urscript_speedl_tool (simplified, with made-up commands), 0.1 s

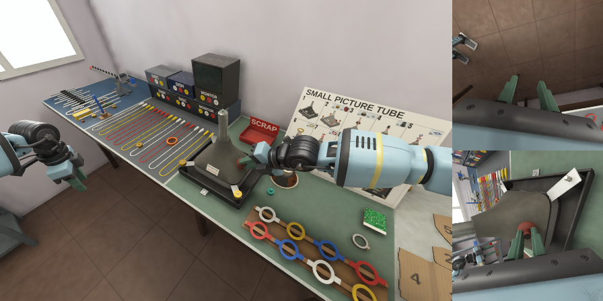R 64 449 398, -62 66 43, 69 72 -12, 16. L -490 493 350, -1 100 0, -48 0 88, 42. Base. Head 0 44. Camera 553, 0 70 72, 100 0 0

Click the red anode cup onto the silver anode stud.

right: speedl(in_tool([-0.002, 0.005, 0.009, 0.00, 0.00, 0.00]), a=5)
right: rq_move(170)
left: speedl(in_tool([0.000, 0.000, 0.000, 0.00, 0.00, 0.00]), a=5)
left: rq_move(159)
set_base([-0.002, -0.002, -0.01])
set_head([0.00, 0.00])
